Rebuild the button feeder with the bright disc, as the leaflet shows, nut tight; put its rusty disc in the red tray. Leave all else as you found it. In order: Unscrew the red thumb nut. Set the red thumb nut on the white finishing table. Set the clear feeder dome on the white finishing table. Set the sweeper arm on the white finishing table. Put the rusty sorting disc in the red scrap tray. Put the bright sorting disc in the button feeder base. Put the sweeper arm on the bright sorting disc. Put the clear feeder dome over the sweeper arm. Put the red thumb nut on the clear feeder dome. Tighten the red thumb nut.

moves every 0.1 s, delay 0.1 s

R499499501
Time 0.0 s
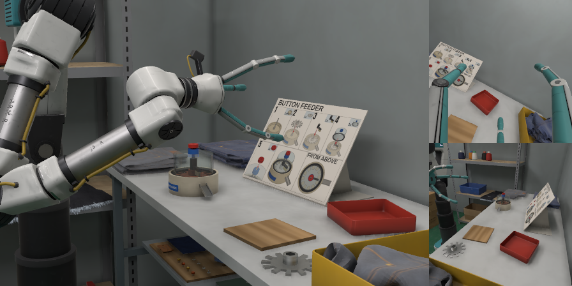C510 R530530566582507557556509418175t500404700i583548700m417548700e395571511

B503500506
B509500521
B517501538
R503500503 B522501551
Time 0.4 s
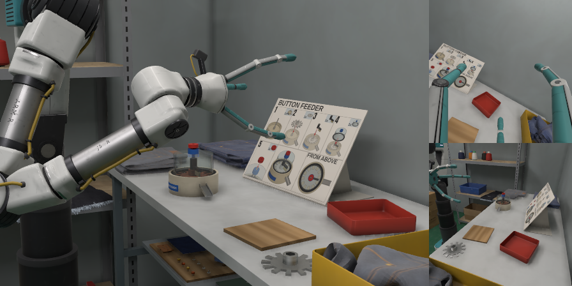C510 R535529578578507563562510422175t500404700i583548700m417548700e403571512

B524501555
B521501549
B515501534
B507500516
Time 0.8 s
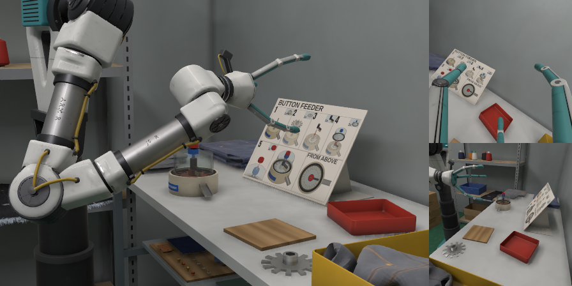C510 R543530599570507571571510430175t500404700i583548700m417548700e421571518

hold
hold
hold
hold
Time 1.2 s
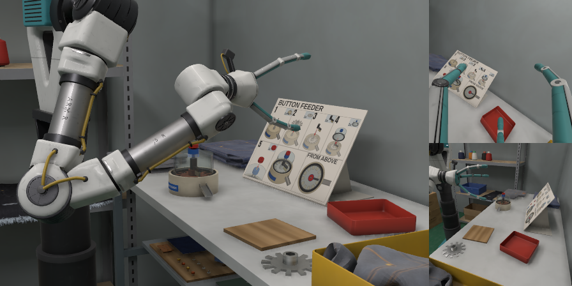C510 R542530599569507572571510430175t500404700i583548700m417548700e422571518

hold
hold
hold
hold
hold
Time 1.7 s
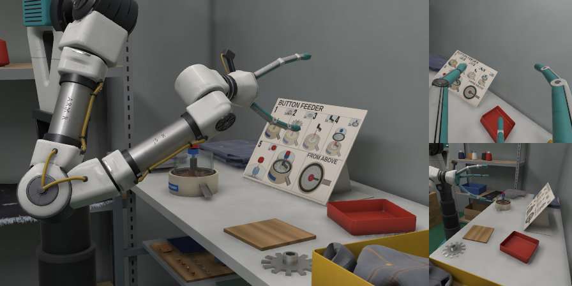C510 R542530599569507572571510430175t500404700i583548700m417548700e422571518

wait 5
R499499502
R499500506501499504500t500506500i495497500m505497500
R499501513502498508500t500512500i490494500m510494500
R498502522504497514500t500512500i490494500m510494500
R498503529506496519500t500511500i491495500m509495500
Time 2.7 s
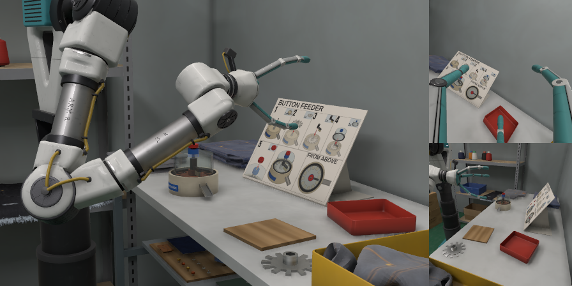C510 R542531604567511574571519432155t500416700i573542700m427542700e425573519

R497504534507495522500t500511500i490495500m510495500
R497504535507494523500t500511500i490495500m510495500
R497505535507494523500t500511500i491495500m509495500
R497505534507494524500t500511500i491494500m509494500
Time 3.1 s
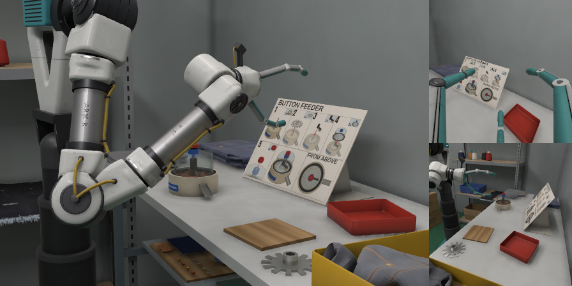C510 R541533615558521579567542439128t500431700i561536700m439536700e438577525

R497505533507494524500t500511500i491494500m509494500e540507522
R496505532507494524500t500511500i490494500m510494500e538506523
R496504532507494524500t500511500i490494500m510494500e535505524
R495505532505495524500t500511500i490494500m510494500e534503524
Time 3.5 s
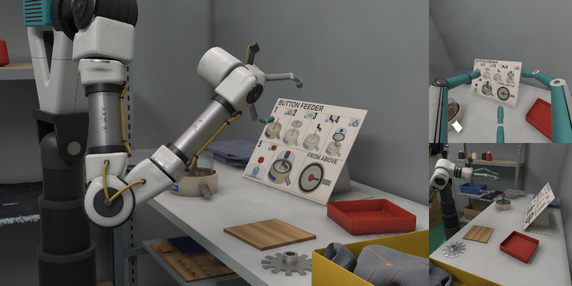C510 R539535626546528584556565448098t500445700i548528700m451528700e451579533

R493504535502497524500t500511500i490494500m510494500e537501526
R492505537499499524500t500512500i490494500m510494500e541500529
R490504538497500524500t500512500i490494500m510494500e544498533
R490505538496500525500t500512500i489494500m511494500e543496536
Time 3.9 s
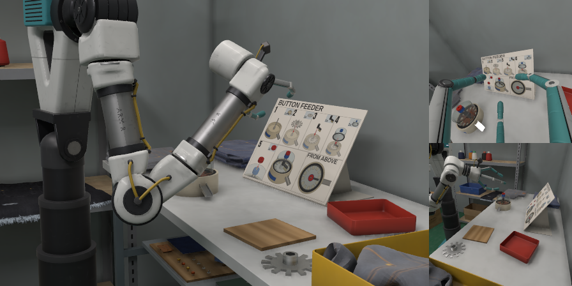C510 R536538638535539585537578449069t500461700i536520700m464520700e463579542

R489504536495500525500t500512500i489494500m511494500e540494537
R488504534495500525500t500506500i491495500m509495500e536492538
R487504533495501525500t500505500e531491539
R487504532495501525500t500506498i493496498m507496498e528491537
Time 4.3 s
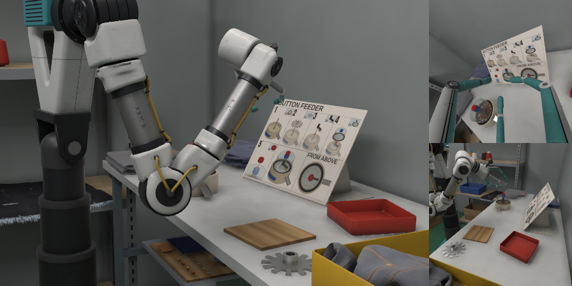C510 R532541650522551583514582445047t500470700i526515700m474515700e475577555

R486505532495501525500t500516496i483490495m517490495e531488526
R485505532494502524500t500499500i500501500m500501500e536485514
R483505532491504522500i505503502m495503502e542480506
R481504532488506520500e546475507
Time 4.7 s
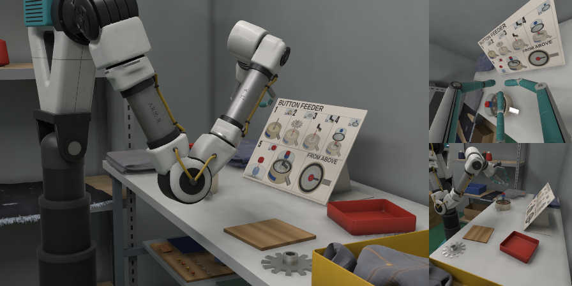C510 R528543659511560579493580440039t500473699i522513699m478513699e486573562

R479504533486508519500e546472512
R478505533485508519500e544470517
R477506532485509519500e541469520
R476506532485509518500e537468523
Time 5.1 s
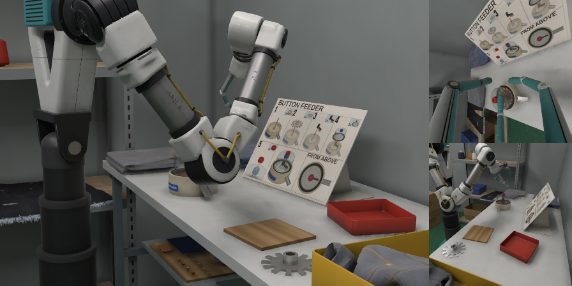C510 R520547670501575566468563429045t500471699i525514700m475514700e501563568

R474506531485509518500e533469525
R473506531485509518500e528469528
R470506531485510515500e525468530
R468506532484512511500e522466533
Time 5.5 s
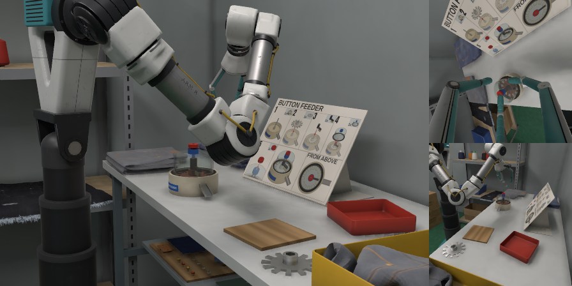C510 R512549678493584554452545425045t500471699i525514700m475514700e511553577

R464507532483515507500e520463537
R462507532482516504500e516461543
R461508531482517502500e511460547
R460509531482517501500e505459550
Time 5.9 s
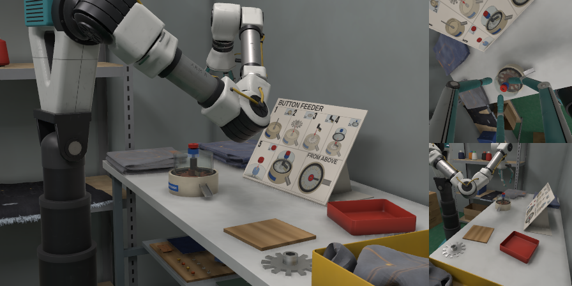C510 R499553689496593535435524428045t500471699i525514700m475514700e517540591

R462513530482517500500e499459550
R464518529481517501500e494460550
R470524527481517501500e491463545
R476528524482517501500e489467541
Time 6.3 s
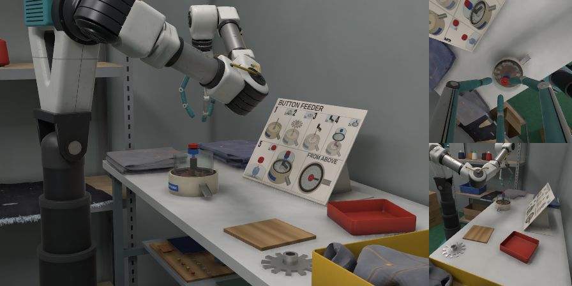C510 R488560697500599514422509439045t500471699i525514700m475514700e516527608

R483528519485515501500e489473533
R489525514488512500500e491478525
R493517509492508500500e494484516
R496510505e498488509
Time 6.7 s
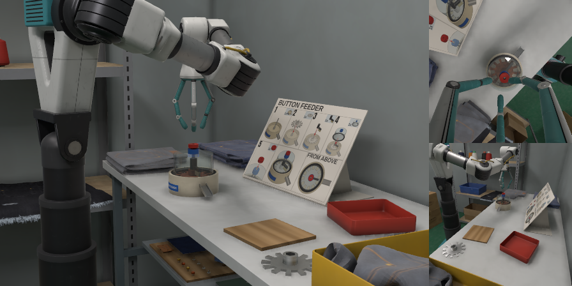C510 R485568701501600501414501449045t500471699i525514700m475514700e512519618

hold
hold
hold
hold
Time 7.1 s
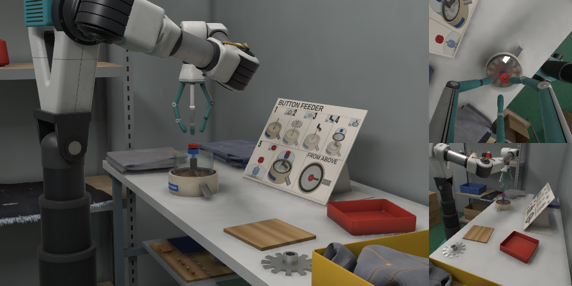C510 R485569701500600500414500449045t500471699i525514700m475514700e512517619

hold
hold
R497498500
hold
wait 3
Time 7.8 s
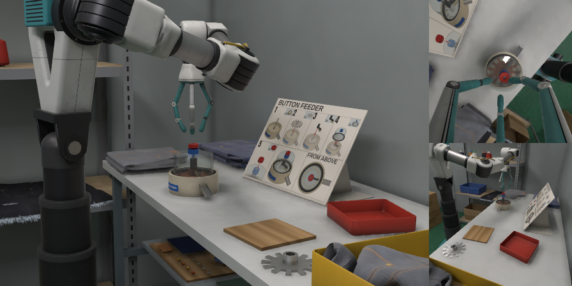C510 R484569701500600500414500449045t500471699i525514700m475514700e512517619

R499501496
R500504491e508498492
R500515489e512495489
R500524490e512493489
R500528494499500501500e508497492
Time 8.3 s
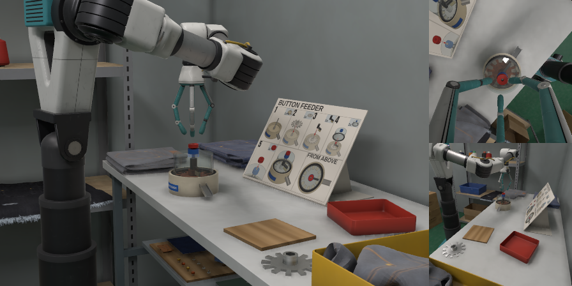C510 R485573698501600500414501449045t500471699i525514700m475514700e515516616

R499524498t500503500i497498500m503498500
R499516499t500505500i495497500m505497500
R499508500
R499503500t500505500i495497500m505497500
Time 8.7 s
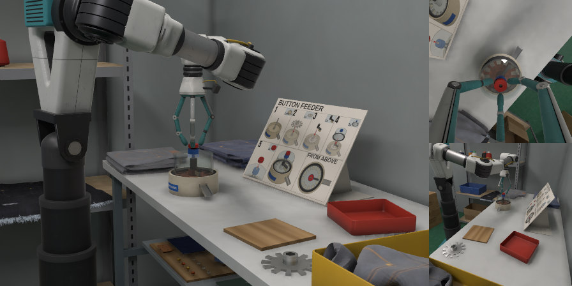C510 R485579698500600499414499449034t500476699i520511700m480511700e516517615

Rt500505500i495497500m505497500
Rt500505500i495497500m505497500
Rt500505500i499500500m505497500
Rt500503499i494497498m505497498
Rt500510496i485491494m514492494
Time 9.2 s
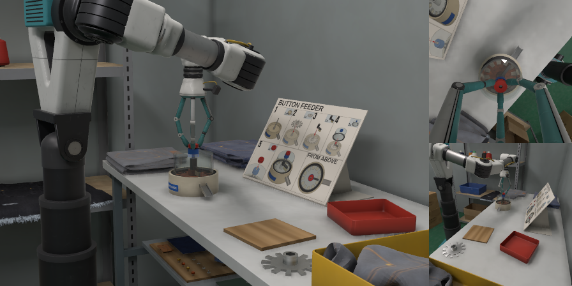C510 R485580698499600499414499449026t500481699i517510700m484509699e516517615

Rt500513495i480488492m518490492
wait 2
R498499500500491500500m517491494
R498499500501479500500
R499498500501462500500
R499498500501448500500
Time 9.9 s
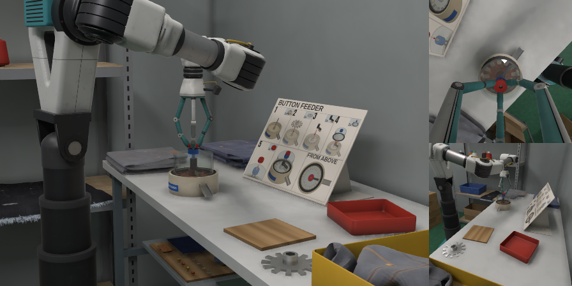C510 R485580698499600500421499439025t500481698i517510699m484508699e516516615

R499498500500439500500m518493494
R499499500500435500500
R499498500500433500500
R499498500501433500500i483487493m519493493
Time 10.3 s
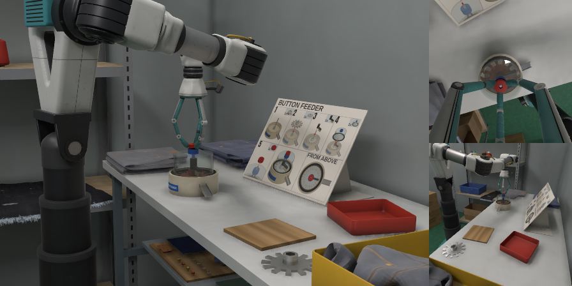C510 R485580697500600499477499403025t500481698i516511699m484508699e518512615

R499498500501432500500i482486493m521492493
R499498501501433500500t500511497i483487493m520493493
R499499501500433500500t500513496i480486492m522492492
R499499501500433500500t500515496i478485491m524490491e501495500
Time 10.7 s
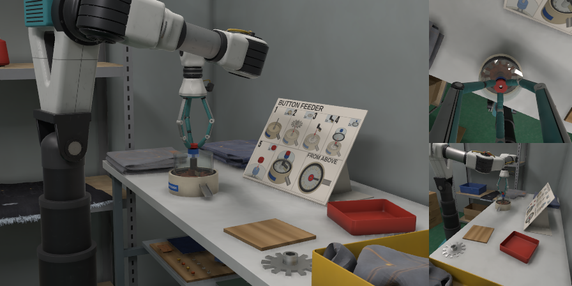C510 R485580697500600500551500414025t500481698i517510699m484509699e519508615

R499498501500432500500t500517494i476483489m527489489
R499498501501432501500
R499498501501433501500
R499498501501433501500
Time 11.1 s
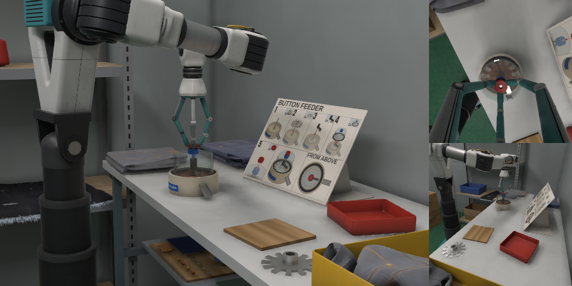C510 R485580697500600500596500473024t500482698i516510699m484509699e519506615

R499498501500433500500
R499498502500433500500
R498498502500433500500
R498498502501432501500
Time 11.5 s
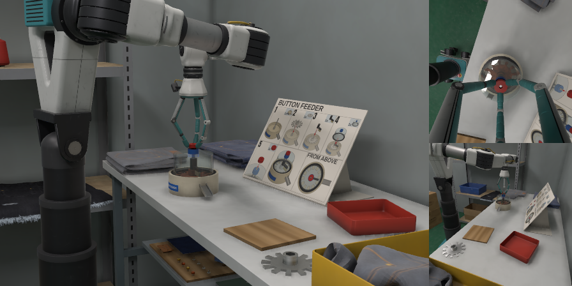C510 R485580697500600499589500546024t500481698i516510699m484508699e519504616

R498498501500432501500
R498498501500434501500t500513496i482488493m521493493
R497498501500445500500t500504499i494496498m507498498
R497498501500459500500t500499500i500501500m499500500
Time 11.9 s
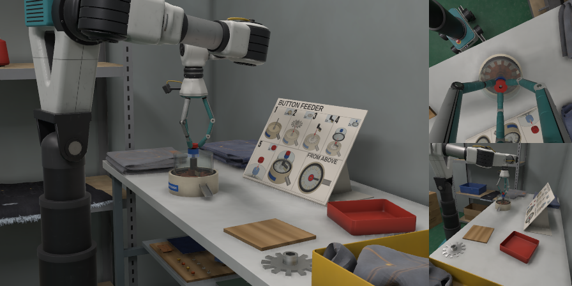C510 R485579697500600500526500597025t500481698i517510699m484509699e520502616

R497498501500483500500t500499500i501501500m499501500
R498499501500508500500t500499500i502500500m499501500
R498499500500535500500t500498500i503500500m500502500
R498499500500554500500t500494500i506503500m495505500e500510497
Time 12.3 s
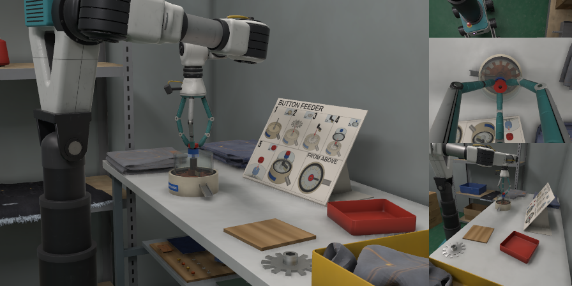C510 R485579697500600500517500599030t500478699i518511699m481509700e520501616

R498499500500566500500t500493500m494505500
R499500500500571500500
R499499500500572499500t500499501m498501500
R499499500499572499500
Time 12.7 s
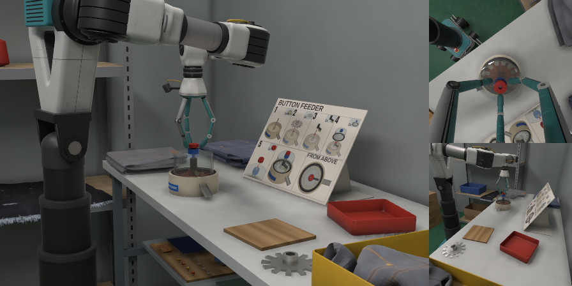C510 R485579698500600500584500554044t500471699i524514699m475514700e519504615

R499499500499572500500
R499499500500573500500
R499499500500573499500
R499499500500573499500
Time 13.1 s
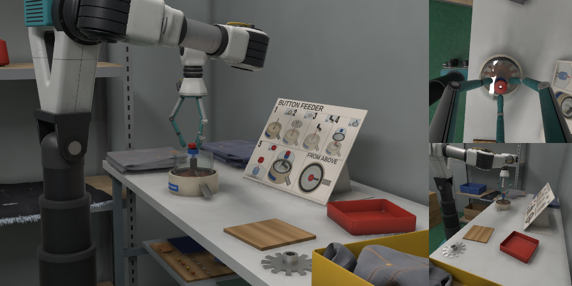C510 R485579698500600500597500475043t500472700i524514699m475514700e519506615

R498500500500573499500
R498500500500573500500e497512500
R498499500500573500500
R498499500500572500500
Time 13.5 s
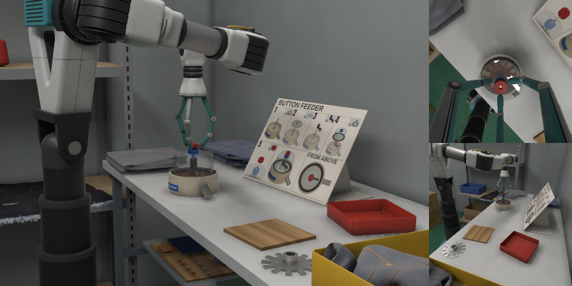C510 R485579697500600500556500417043t500472700i524514699m475514700e518509615

R499499500499572499500
R499499500499573499500
R499499500499573499500
R498499500500573500500e496514499
